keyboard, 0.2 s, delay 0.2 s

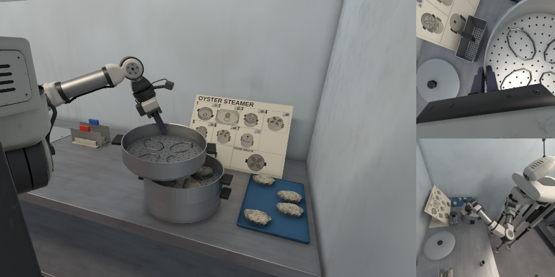R -139 285 790, 39 91 15, 31 2 -95, 6. Base. Camera 483, 2 37 93, 100 -6 0

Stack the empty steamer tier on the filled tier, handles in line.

> d31 f7 w2 e7 x6
